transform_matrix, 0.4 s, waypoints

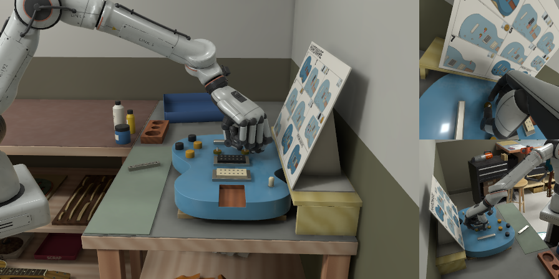R 682 -303 66, 1 0 -100, 40 -92 0, 7, tips 24 46 154, 25 87 157, 9 62 105, -14 57 94, -30 55 84. Base. Camera -5 -1145 512, 52 78 -35, 83 -56 0
matrix: 0.917 0.400 0.007 0.682 0.400 -0.917 0.003 -0.303 0.007 0.000 -1.000 0.066; gripper: 0.007; thumb: 0.024 0.046 0.154; index: 0.025 0.087 0.157; middle: 0.009 0.062 0.105; ring: -0.014 0.057 0.094; little: -0.030 0.055 0.084
base: 0.000 0.000 0.000

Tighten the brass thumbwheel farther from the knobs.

matrix: 0.917 0.399 0.007 0.681 0.399 -0.917 0.003 -0.296 0.008 0.000 -1.000 0.066; thumb: 0.024 0.047 0.155; middle: 0.009 0.061 0.105; ring: -0.013 0.057 0.094; little: -0.030 0.055 0.085
